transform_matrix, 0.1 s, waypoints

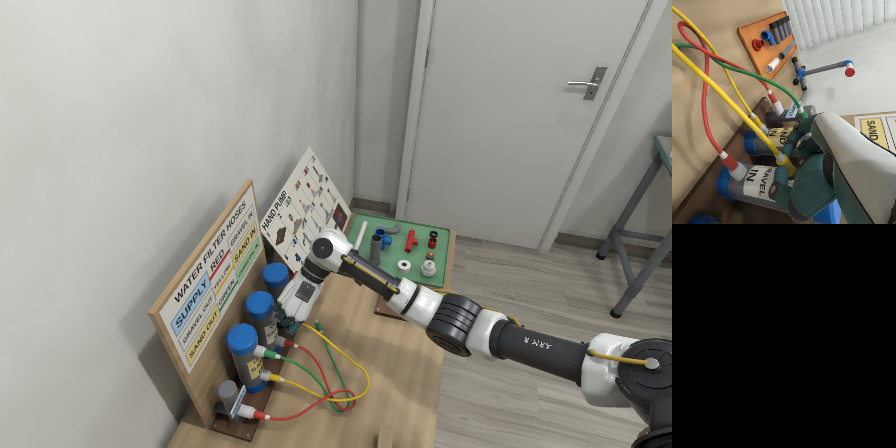R 626 -404 159, 51 -3 -86, 6 100 0, 2, tips 20 35 106, 21 59 107, 7 46 63, -10 43 56, -22 42 51. Base. Camera 402 153 1001, 13 -73 -67, -98 -17 -1
matrix: -0.860 0.058 0.507 0.626 0.051 0.998 -0.028 -0.404 -0.508 0.002 -0.861 0.159; gripper: 0.002; thumb: 0.020 0.035 0.106; index: 0.021 0.059 0.107; middle: 0.007 0.046 0.063; ring: -0.010 0.043 0.056; little: -0.022 0.042 0.051
base: 0.000 0.000 0.000

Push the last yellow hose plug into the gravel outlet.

matrix: -0.852 0.068 0.519 0.634 0.058 0.998 -0.035 -0.405 -0.521 0.000 -0.854 0.161; gripper: 0.000; thumb: 0.020 0.051 0.098; index: 0.022 0.042 0.097; middle: 0.007 0.045 0.063; ring: -0.010 0.043 0.055
base: 0.000 0.000 0.001
